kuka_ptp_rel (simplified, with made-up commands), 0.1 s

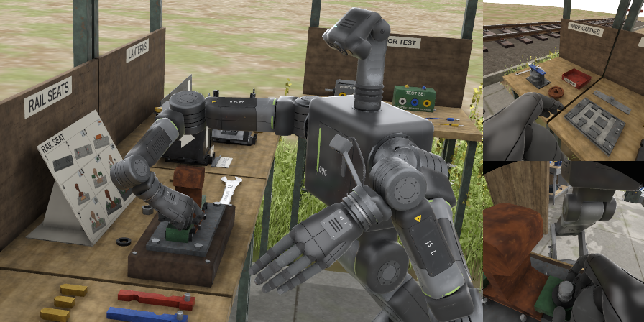R joints 90 34 -104 82 123 -107 -91, 369 -224 108, -24 -42 -87, -86 51 0, 24, tips 17 20 107, 17 72 108, 7 45 63, -10 43 56, -22 41 51. L joints 22 54 30 120 68 -98 57, 418 403 319, 32 -56 -77, -87 -50 0, 96, tips 15 12 123, 21 -106 124, 4 -106 125, -13 -107 122, -28 -104 102. Torso joints 293. Base. Camera 876 1247 794, -39 -87 -31, -92 39 6

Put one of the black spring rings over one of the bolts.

R: GRIP(29.4)
R: SET_thumb({thumb_x -0.2, thumb_y -3.8, thumb_z 1.1})
R: SET_index({index_x -1.0, index_y 5.0, index_z 0.1})
R: SET_middle({middle_x 0.0, middle_y 0.0, middle_z 2.1})
R: SET_ring({ring_x 0.1, ring_y -1.3, ring_z 1.3})
R: SET_little({little_x -0.4, little_y -1.0, little_z 1.0})
